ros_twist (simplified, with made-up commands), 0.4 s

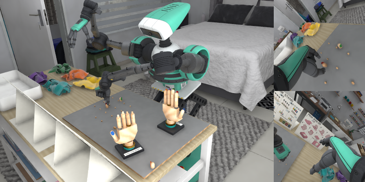R 461 -302 1194, 0 -1 -100, 100 0 0, 96, tips 15 -12 123, 21 106 124, 4 106 125, -13 107 122, -28 104 102. L 433 -167 860, -2 -6 -100, 35 94 -6, 25, tips 15 -19 125, 15 -74 126, 6 -43 74, -10 -41 66, -22 -39 60. Base. Camera 1127 875 1512, -60 -67 -44, -72 69 -6

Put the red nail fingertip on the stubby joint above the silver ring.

right_twist: {linear: {x: 0.000, y: 0.000, z: 0.000}, angular: {x: 0.00, y: 0.00, z: 0.00}}
right_gripper: {position: 0.096}
right_thumb: {thumb_x: 0.000, thumb_y: 0.000, thumb_z: 0.000}
right_index: {index_x: 0.000, index_y: 0.000, index_z: 0.000}
right_middle: {middle_x: 0.000, middle_y: 0.000, middle_z: 0.000}
right_ring: {ring_x: 0.000, ring_y: 0.000, ring_z: 0.000}
right_little: {little_x: 0.000, little_y: 0.000, little_z: 0.000}
left_twist: {linear: {x: -0.003, y: 0.000, z: -0.034}, angular: {x: 0.02, y: 0.00, z: -0.18}}
left_gripper: {position: 0.013}
left_thumb: {thumb_x: 0.001, thumb_y: -0.022, thumb_z: 0.001}
left_index: {index_x: 0.000, index_y: 0.018, index_z: 0.000}
left_middle: {middle_x: 0.000, middle_y: 0.000, middle_z: 0.000}
left_ring: {ring_x: 0.000, ring_y: 0.000, ring_z: 0.000}
left_little: {little_x: 0.000, little_y: 0.000, little_z: 0.000}
cmd_vel: {linear: {x: 0.000, y: 0.000}, angular: {z: 0.000}}
